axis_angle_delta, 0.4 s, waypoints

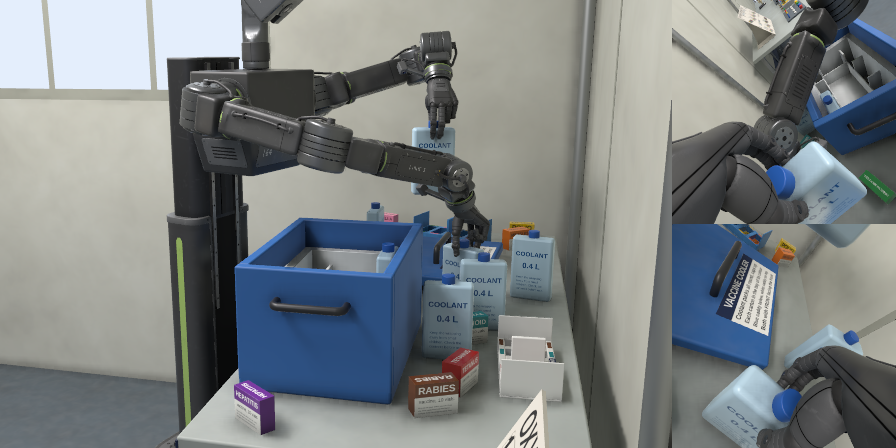R 548 91 141, -4 -12 -99, 25 96 -13, 38, tips 13 14 105, 20 64 105, 5 64 105, -8 34 55, -18 33 49. L 457 118 398, -7 9 -99, -56 82 12, 29, tips 13 -18 104, 19 -60 105, 5 -59 105, -9 -36 47, -18 -35 43. Base. Camera 1131 -1428 580, -50 83 -23, 86 51 0

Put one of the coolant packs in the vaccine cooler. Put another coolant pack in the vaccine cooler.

right position: -0.1 0.0 0.0; gripper: 1.5; thumb: 0.1 2.3 -0.5; index: -0.1 -1.3 -0.2; middle: 0.0 -1.2 -0.2; ring: 0.0 0.0 -0.2; little: 0.0 0.0 -0.1
left position: 0.0 0.0 0.1; rotation: 0.99 0.09 0.11 0.1; gripper: 1.4; thumb: 0.2 -2.6 -0.9; index: -0.1 1.4 -0.4; middle: 0.0 1.3 -0.5; ring: 0.0 0.0 0.0; little: 0.0 0.0 0.0
base: 0.0 0.0 0.0
